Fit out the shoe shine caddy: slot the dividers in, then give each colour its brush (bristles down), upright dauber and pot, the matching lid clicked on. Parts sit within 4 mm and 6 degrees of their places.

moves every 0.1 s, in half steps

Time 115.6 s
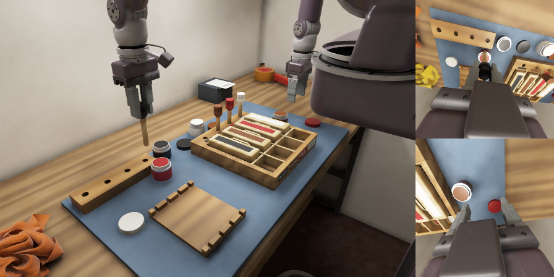C530 R577593477500600500563500577071e582466466 L462571406499600499564501577027e496461376

L590496565
L590496565
L589498564
L588498566
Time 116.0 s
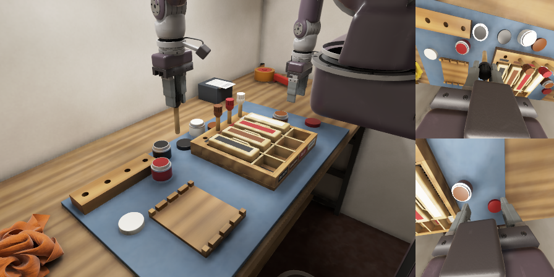C530 R577593477500600500563500577071e582466466 L481571420500600499564501577027e507459385

L587504564
L575524556
L560544542
L538544527
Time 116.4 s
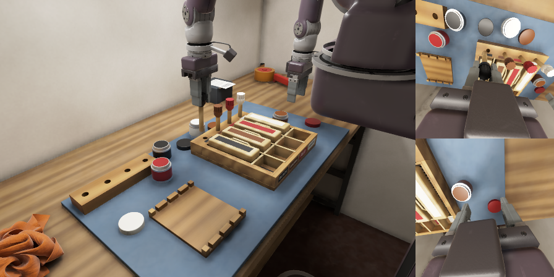C530 R577593477500600500563500577071e582466466 L496577431500600499564501577027e516463394

L517534512
L506518502
hold
hold
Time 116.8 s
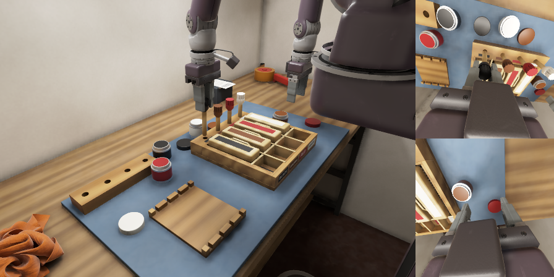C530 R577593477500600500563500577071e582466466 L497580432500600500564500577027e516467396

hold
hold
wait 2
L499498496
hold
